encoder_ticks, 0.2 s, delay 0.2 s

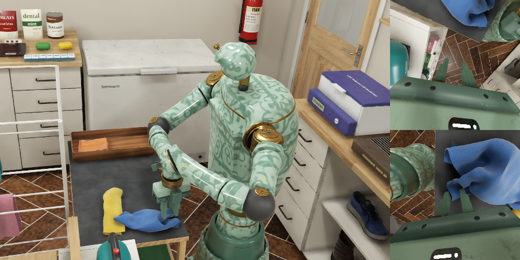R joints 67 -4 -85 92 97 -119 20, 356 102 14, 4 2 -100, 92 39 5, 24. L joints 98 67 -86 123 130 -114 14, 402 296 169, 0 0 -100, -98 -17 0, 31. Torso joints 319. Base. Camera 712 1371 1132, -28 -82 -50, -96 28 8
2809,2002,1078,3094,3149,698,2271,24,3158,2812,1072,3447,3528,747,2203,31,319,0,0,2048

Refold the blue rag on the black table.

2808,1998,1081,3080,3145,702,2259,17,3158,2812,1072,3446,3528,747,2202,31,318,0,0,2048
